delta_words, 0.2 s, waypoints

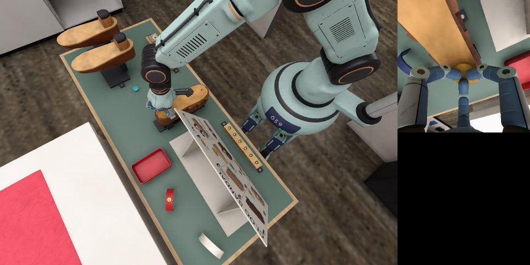R -82 638 324, 0 100 0, -42 0 -91, 9, tips 0 -13 131, 11 6 131, -10 6 131. Base. Camera 746, 7 94 35, 100 -7 0

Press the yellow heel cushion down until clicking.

R down 22 tipaway 0 open 2t500499502i501501502m499501502 B500500500
